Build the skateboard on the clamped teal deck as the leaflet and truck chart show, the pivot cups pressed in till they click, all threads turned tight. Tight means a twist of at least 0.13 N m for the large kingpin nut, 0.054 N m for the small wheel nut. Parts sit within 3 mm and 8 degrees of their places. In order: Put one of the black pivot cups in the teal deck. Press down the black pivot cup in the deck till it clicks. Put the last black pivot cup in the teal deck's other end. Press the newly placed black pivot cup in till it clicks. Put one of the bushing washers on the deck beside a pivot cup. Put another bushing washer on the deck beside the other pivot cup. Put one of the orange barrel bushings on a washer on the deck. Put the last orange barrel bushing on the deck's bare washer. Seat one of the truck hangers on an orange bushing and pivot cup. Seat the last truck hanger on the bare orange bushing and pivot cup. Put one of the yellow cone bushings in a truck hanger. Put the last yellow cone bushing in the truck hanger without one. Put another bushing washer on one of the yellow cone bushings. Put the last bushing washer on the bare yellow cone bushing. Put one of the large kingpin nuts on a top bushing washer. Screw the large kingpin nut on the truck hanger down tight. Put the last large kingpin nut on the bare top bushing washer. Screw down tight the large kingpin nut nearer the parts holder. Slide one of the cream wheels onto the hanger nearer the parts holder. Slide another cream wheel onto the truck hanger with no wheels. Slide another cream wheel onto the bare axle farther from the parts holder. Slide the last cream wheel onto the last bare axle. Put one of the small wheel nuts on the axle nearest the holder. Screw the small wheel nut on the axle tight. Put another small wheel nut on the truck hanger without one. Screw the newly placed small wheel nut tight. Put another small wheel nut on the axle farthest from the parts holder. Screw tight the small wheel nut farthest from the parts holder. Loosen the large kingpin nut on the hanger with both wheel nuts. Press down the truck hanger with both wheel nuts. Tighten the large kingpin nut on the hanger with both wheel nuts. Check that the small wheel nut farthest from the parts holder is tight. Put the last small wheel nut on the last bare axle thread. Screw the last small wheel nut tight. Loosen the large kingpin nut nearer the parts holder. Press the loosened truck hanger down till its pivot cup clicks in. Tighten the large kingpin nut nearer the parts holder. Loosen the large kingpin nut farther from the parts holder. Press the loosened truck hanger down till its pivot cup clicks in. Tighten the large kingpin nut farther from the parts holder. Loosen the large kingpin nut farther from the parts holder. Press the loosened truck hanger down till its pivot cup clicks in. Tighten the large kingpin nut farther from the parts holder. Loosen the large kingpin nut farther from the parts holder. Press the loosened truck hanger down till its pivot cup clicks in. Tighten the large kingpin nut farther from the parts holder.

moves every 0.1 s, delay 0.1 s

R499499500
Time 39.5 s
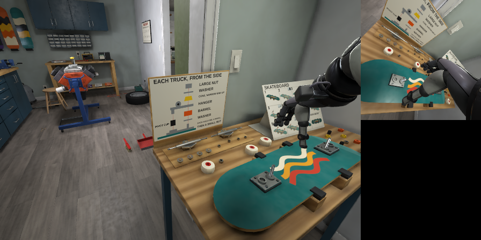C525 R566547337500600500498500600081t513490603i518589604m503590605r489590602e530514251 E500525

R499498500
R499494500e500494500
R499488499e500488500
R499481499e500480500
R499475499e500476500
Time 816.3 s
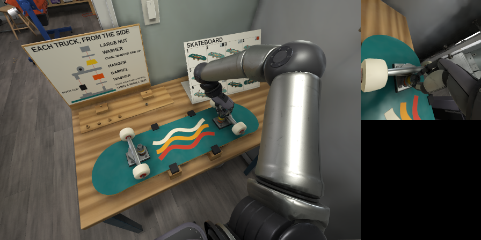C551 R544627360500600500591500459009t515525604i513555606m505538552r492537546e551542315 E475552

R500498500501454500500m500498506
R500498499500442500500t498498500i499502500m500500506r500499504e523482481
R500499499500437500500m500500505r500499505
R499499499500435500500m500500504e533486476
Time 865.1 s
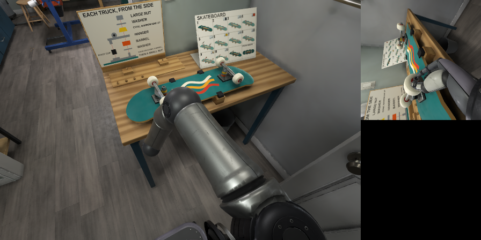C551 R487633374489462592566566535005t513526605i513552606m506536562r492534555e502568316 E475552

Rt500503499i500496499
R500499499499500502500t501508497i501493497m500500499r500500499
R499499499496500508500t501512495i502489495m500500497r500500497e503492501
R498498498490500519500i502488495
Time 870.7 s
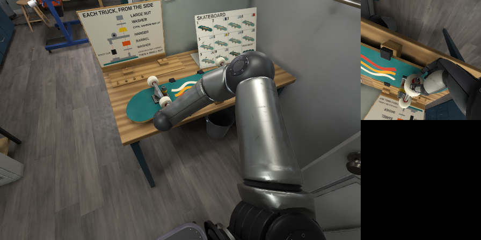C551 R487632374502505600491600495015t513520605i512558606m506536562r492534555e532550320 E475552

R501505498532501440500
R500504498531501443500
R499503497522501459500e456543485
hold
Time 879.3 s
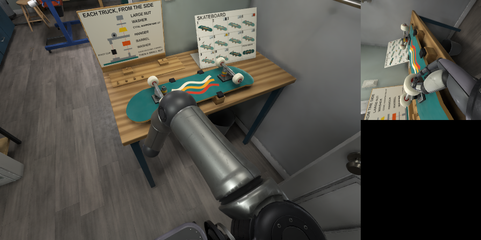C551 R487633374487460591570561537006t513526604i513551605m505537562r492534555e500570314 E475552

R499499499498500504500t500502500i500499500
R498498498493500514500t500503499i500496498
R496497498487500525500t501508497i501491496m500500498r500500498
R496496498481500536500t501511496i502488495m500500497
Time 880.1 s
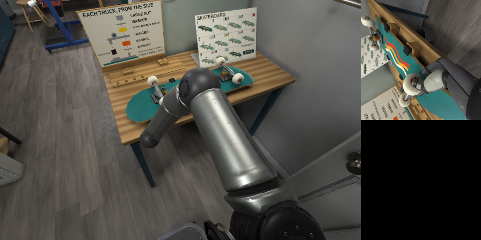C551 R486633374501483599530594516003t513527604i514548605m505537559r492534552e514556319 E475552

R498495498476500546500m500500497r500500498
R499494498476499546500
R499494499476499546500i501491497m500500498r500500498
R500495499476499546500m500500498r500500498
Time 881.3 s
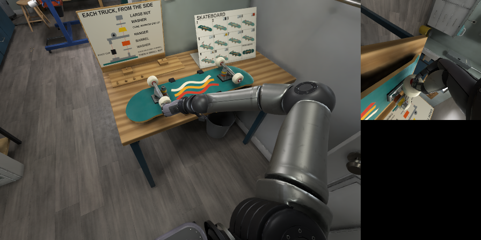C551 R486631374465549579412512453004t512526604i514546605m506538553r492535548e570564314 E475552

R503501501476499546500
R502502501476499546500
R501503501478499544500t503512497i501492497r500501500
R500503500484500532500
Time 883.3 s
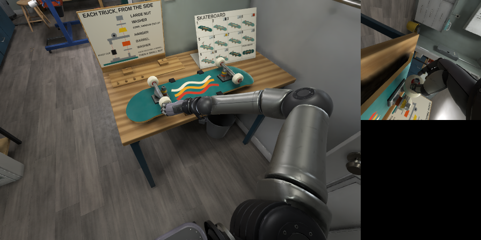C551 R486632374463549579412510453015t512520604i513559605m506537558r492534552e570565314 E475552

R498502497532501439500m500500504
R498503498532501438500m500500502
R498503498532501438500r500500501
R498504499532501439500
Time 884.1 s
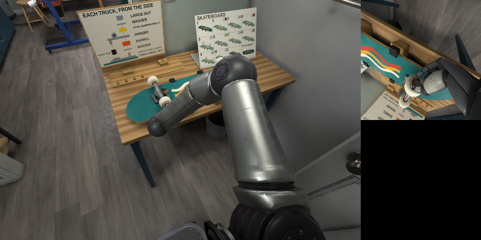C551 R487633374503495600510599505015t513520604i513558605m506537562r492534556e524553320 E475552

R499504498531501443500
R499503497522501459500
R498502497512501478500
hold
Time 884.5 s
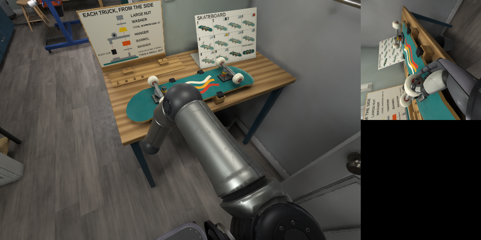C551 R487633374488463592566566535015t513520604i513558605m506537562r492534556e501567315 E475552

hold
hold
hold
hold
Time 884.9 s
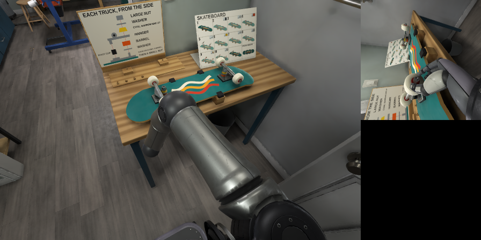C551 R487633374486460591571560537015t513520604i513558605m506537562r492534556e499570314 E475552

R500499499500500501500t500502500i500498500
R500499499499500501500t500504500i500496500
R500499499499500502500
R500499498499500502500t500504500i500496500
R500499498499500502500t500503500i500496500
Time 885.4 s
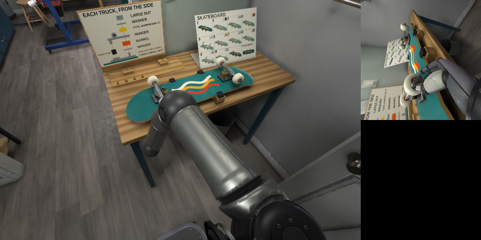C551 R487633374487460591570561537010t513524604i513555605m506537562r492534556e500570314 E475552

R499499499499500502500t500503500i500496500
R499499499499500502500t499503500i500496500
R499499499498500504500t499504500i500496500
R498498498493500513500t500499500i501496500
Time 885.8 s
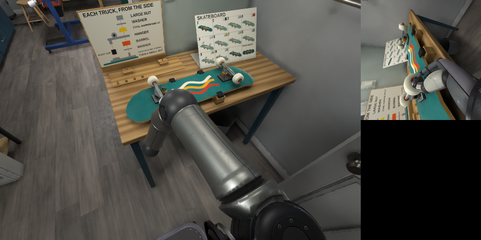C551 R487633374488461591568564536005t513527604i513551605m506537562r492534556e500569315 E475552

R497497498487500525500t500501499i500498499
R496496498482500536500t501506498i501494498m500500499r500500499
R496495497479500542500t501510497i501491496m500500497r500500497
R496495497477499545500t501511497i502490496e552463510
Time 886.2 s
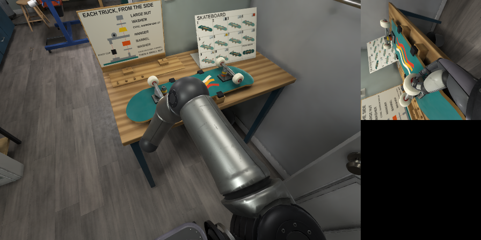C551 R486633374497473596547585525004t513527604i513549605m506537562r492534555e506562317 E475552

R497495497476499546500m500500497e559468508
R497495498476499546500m500500497r500500498
R498494498476499545500i501491497r500500498
R499494498476499545500m500500497r500500498
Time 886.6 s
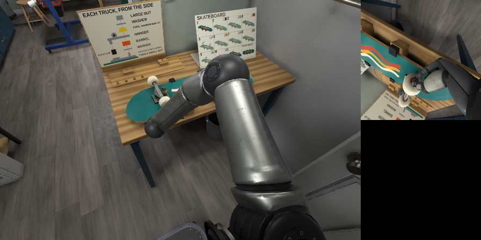C551 R486632374504502600497600499003t513527604i514548605m506537558r492534552e524551320 E475552

R500495499476499546500
R500495499476500546500t501511497m500500498r500500498
R501496499476500546500m500500498r500500498
R501496500477499546500
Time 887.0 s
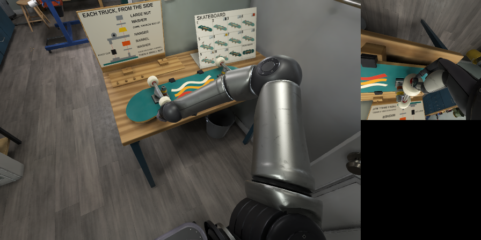C551 R485632374495530595448581472003t513527604i513548605m506537555r492534550e549551319 E475552

R502497500477499546500i501493497m500500498r500501498
R502497501477499546500
R502498501476499546500
R502499501476499546500
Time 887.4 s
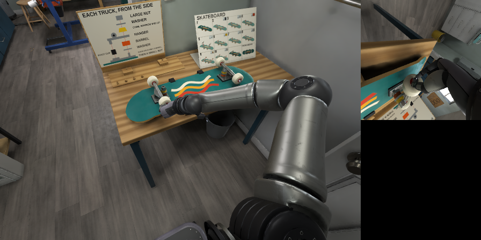C551 R485631374474547585417534456004t512526604i514547604m506537553r492535548e566560315 E475552

R502500501476499546500m500501499r500501499
R502501501476499545500e505532500
R502501501477499545500
R502502501477500546500
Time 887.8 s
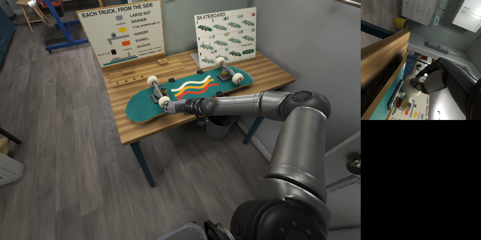C551 R486631374448549571415475454004t512526604i514547604m506538552r492536547e571569314 E475552

R501503501478500544500
R500503500484500532500
R499502499t503512496i501493498
hold
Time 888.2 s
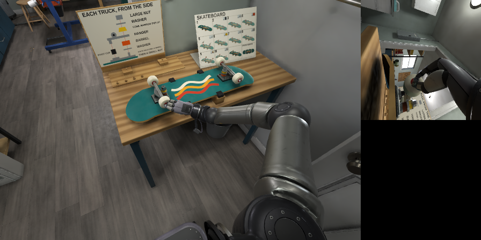C551 R487631374429536561436431466004t512527604i513548604m506538552r492536547e568579315 E475552

hold
hold
R498501499500500498500t502508498i501493498
R499501499501500496500t500503499i500498499
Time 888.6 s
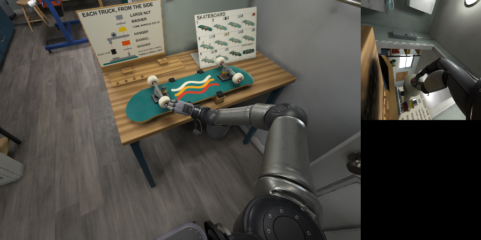C551 R487631374428534560438429466003t512528604i513549605m506538552r492536547e568581315 E475552

R499500499503500493500t500499500i500501500
R499500499507500487500t500498500i500502500
R497499498515500471500t500496500i500503500
R496498498523500456500t501495500i500504500
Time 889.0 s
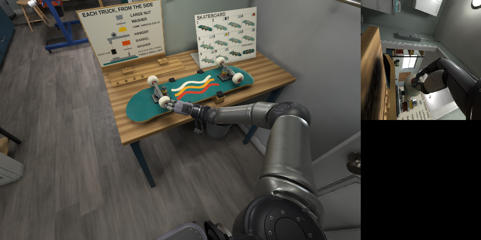C551 R487631374432538562431437463006t512526604i513551605m506538552r492536547e569579315 E475552

R495498496529500444500i499506500m500499504r500499504
R495498497531500440500t500497500m500499503r500498505
R496499497532500438500m500498507r500498506
R497500498532500438500i500502500m499499506r500499505
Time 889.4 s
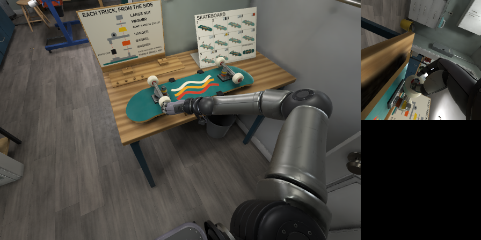C551 R486631374459550577412501452013t513522604i512557605m506537555r492534551e571568314 E475552

R498502498532501438500e459466514
R498503498532501438500m499501503r500500502
R498503497532501438500m500500502
R498504497533501438500m500500502r500500501
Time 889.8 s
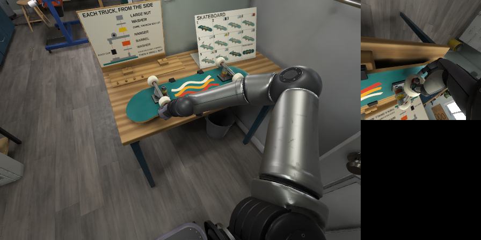C551 R486632374491535593439572467014t512521604i513559605m505536561r492534555e560556317 E475552

R498504498533501438500
R499505499533501438500e400506502
R499505499532501439500e397519493
R500505499532501439500e405532486
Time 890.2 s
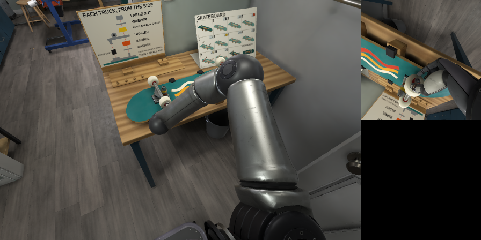C551 R487632374503498600504600502014t512521604i513559605m505536562r492534555e531552321 E475552

R500504499533501439500
R500504498531501442500
R499503498522501459500
R498502497512501478500
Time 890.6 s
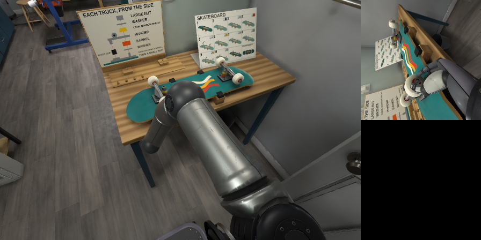C551 R487633375489464593564568534014t512521604i513558605m505536562r492534555e504564316 E475552

hold
hold
hold
R500500499500500500500
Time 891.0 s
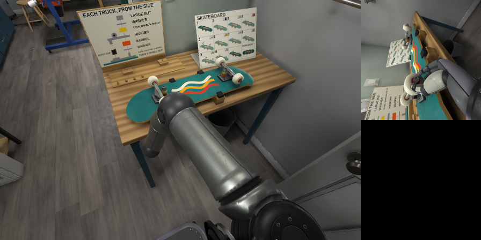C551 R486633374485459590572558538014t512521604i513558605m505536562r492534555e499571314 E475552

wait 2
R500499499t500502500i500497500
R500498499499500501500t500503500i500496500
R500498499499500502500i500495500
R500498499499500502500t500503500i500495500
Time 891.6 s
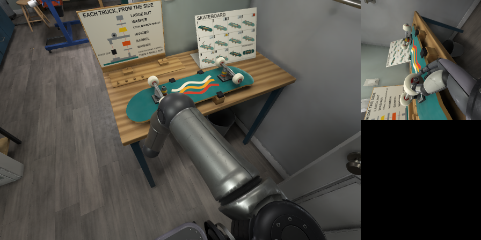C551 R486633374485459590572558538012t512522604i513557605m505536562r492534555e499571314 E475552

R499499499499500502500t500503500i500495500
R499499499499500502500i500495500
R499499499499500502500t500503500i500495500
R500499499498500504500i501495500
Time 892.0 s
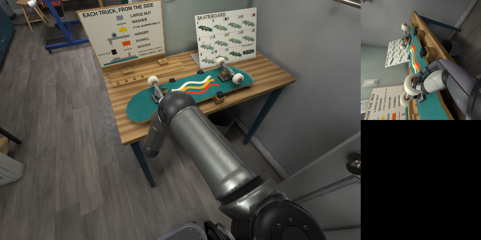C551 R486633374486460591570560537005t513526604i513551605m505536562r492534555e500570314 E475552

R498499498494500512500t500503501i500499500
R497498498488500523500t501502500i501496499
R496497498483500533500t501506498i501492497m500500498r500500498
R496496497480500539500t501510496i502487495m500500497
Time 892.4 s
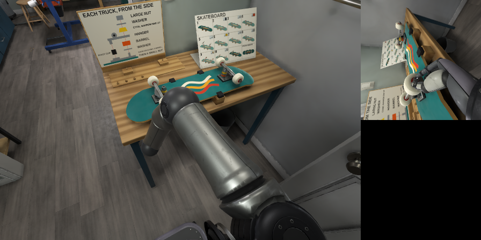C551 R486633374491464593563570533004t512527605i513550606m505536562r492534555e502567315 E475552

R497495497479499541500r500500497
R497495497478499542500t501511497i502488496m500500497e551466508
R497495497478499542500m500500497r500500498e557472506
R498494498478500542500r500500498
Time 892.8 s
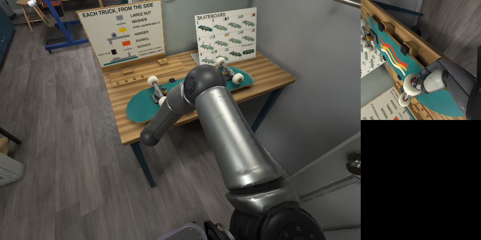C551 R486633374502486599524596513003t512527604i513548605m505536559r492534553e516555319 E475552

R498494498478500542500m500500497r500500498
R499494498478500542500
R500494499478499543500t502512496m500500497r500500498
R500495499478499543500
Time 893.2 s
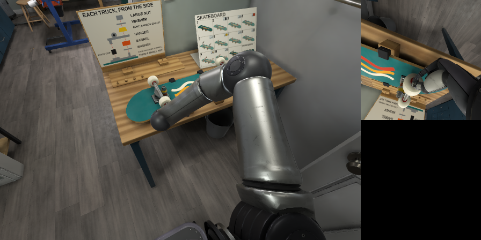C551 R485632374502514599476596487003t513527604i514547605m505537556r492534551e537550320 E475552

R501495499479499543500
R501496499479499542500t501511497m500501498r500501498
R502496500478499542500
R502497500478499542500
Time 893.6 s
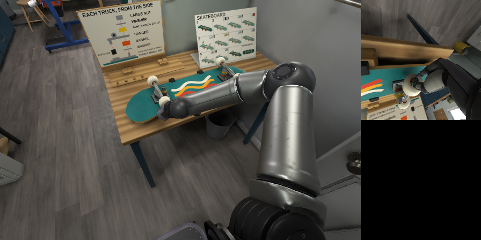C551 R485632374489537592435567466003t513526604i514547605m505537554r492534549e559555318 E475552

R502497500478500542500
R503498500478500543500i502491496r499501499
R503499501478500543500
R503499501478499543500e508528498
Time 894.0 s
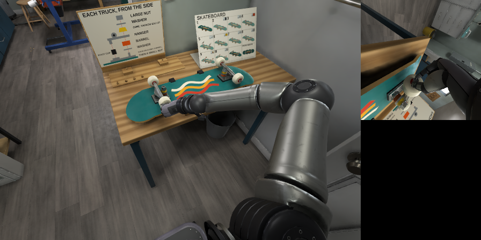C551 R485631374468549581413519454004t512526604i514547605m505538553r492535547e570563314 E475552

R503500501479499542500
R503501501479499542500
R503501501478500542500t503512496i501489496r500501500
R502502500479500540500
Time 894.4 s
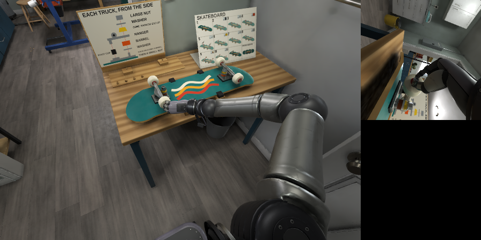C551 R486631374444547568417465456003t512527604i514548605m505538553r491536547e571572314 E475552

R501501499485500529500
R500501499
R499500498498500506500
hold
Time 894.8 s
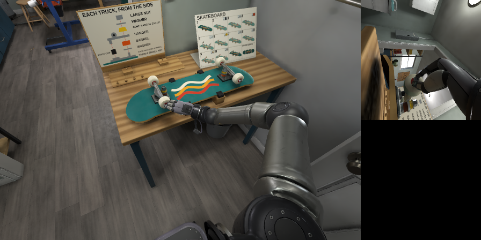C551 R487631374429536560437430466003t513528604i514549606m505538553r491537547e568580315 E475552

hold
hold
R500500498501500499500t502505498i501494498
R500500498501500497500t501500500i501500500
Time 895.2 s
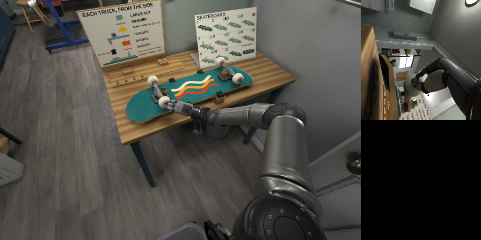C551 R486631374428535560438429467003t512528604i514548605m505538553r491537547e567581316 E475552

R500500498503500493500t500499500i500502500
R500499498507500486500t500497500i499503500
R498498498515500471500t500496500i499503500
R496497497523500456500t500494500i499508499m500500502r500499502
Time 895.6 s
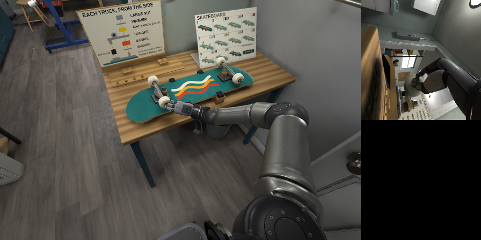C551 R487631374431538561433435464006t512526604i514551606m505538553r491537547e568579315 E475552

R495497496529500445500t500496500m500498504r500498505
R495498496531500440500i500505500m500499506r501498505
R496499497532500439500m500500503r501498506
R497500497532500438500m500500505e473461509
